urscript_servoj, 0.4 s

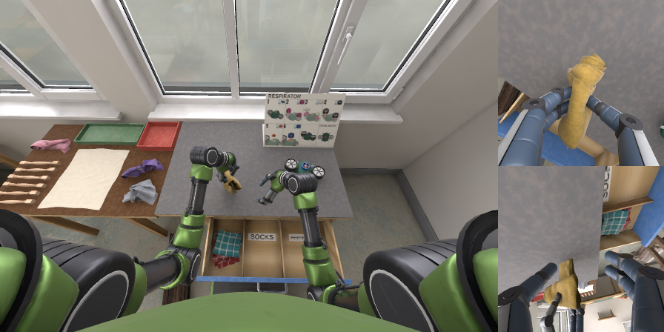R joints -9 -11 124 18 -71 -151, 428 -55 878, -6 57 -82, -99 8 13, 70, tips 0 -44 145, 12 43 147, -12 43 147. L joints -10 4 114 27 -86 143, 505 92 886, 2 -2 -100, 60 -80 3, 12, tips 0 14 145, 12 -15 148, -12 -17 146. Torso joints 609. Base. Head 0 57. Camera 102 0 1601, 54 0 -84, 0 -100 0
servoj([-0.1506, -0.1989, 2.1577, 0.3156, -1.2412, -2.6407]) # right
rq_move(114) # right
set_thumb([0.000, -0.044, 0.145]) # right
set_index([0.012, 0.043, 0.147]) # right
set_middle([-0.012, 0.043, 0.147]) # right
servoj([-0.1775, 0.0676, 1.9958, 0.4702, -1.4953, 2.4898]) # left
rq_move(230) # left
set_thumb([0.000, 0.014, 0.145]) # left
set_index([0.012, -0.015, 0.148]) # left
set_middle([-0.012, -0.017, 0.146]) # left
set_torso([0.609])
set_base([0.000, 0.000, 0.0000])
set_head([0.0017, 0.9992])

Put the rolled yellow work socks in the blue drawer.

servoj([-0.0845, -0.1446, 2.1795, 0.2446, -1.3397, -2.6784]) # right
servoj([-0.1885, 0.0641, 2.0212, 0.4779, -1.5335, 2.4880]) # left
rq_move(255) # left
set_thumb([0.000, -0.002, 0.138]) # left
set_index([0.012, 0.002, 0.141]) # left
set_middle([-0.012, -0.005, 0.142]) # left
